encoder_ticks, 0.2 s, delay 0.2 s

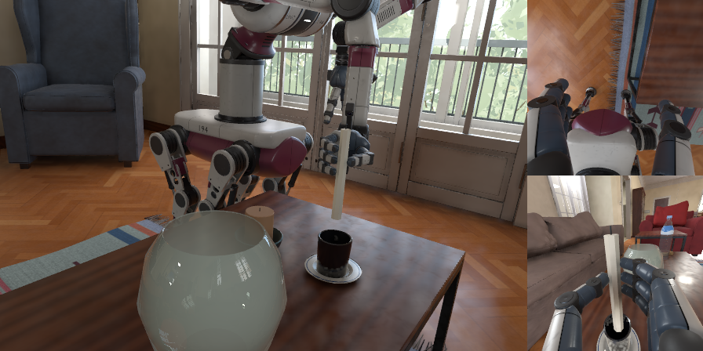R joints 125 -10 -7 85 79 84 89, 675 -425 230, 37 -93 0, -93 -37 1, 14, tips 0 -17 145, 23 15 146, 0 14 146, -23 14 146. L joints 139 2 61 119 85 60 26, 459 -35 248, 0 0 -100, 0 -100 0, 126, tips 0 76 145, 23 -74 147, 0 -74 147, -23 -74 147. Torso joints 8. Camera 1004 -1091 424, -59 75 -31, 78 63 5
3471,1930,1972,3013,2948,3002,3061,14,0,-17,145,23,15,146,0,14,146,-23,14,146,3625,2069,2745,3397,3016,2735,2339,126,0,76,145,23,-74,147,0,-74,147,-23,-74,147,8

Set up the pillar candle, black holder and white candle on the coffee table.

3443,1936,1963,2975,2946,3008,3053,0,0,-7,141,23,9,144,0,9,144,-23,8,144,3625,2069,2745,3396,3016,2735,2338,126,0,76,145,23,-74,147,0,-74,147,-23,-74,147,8
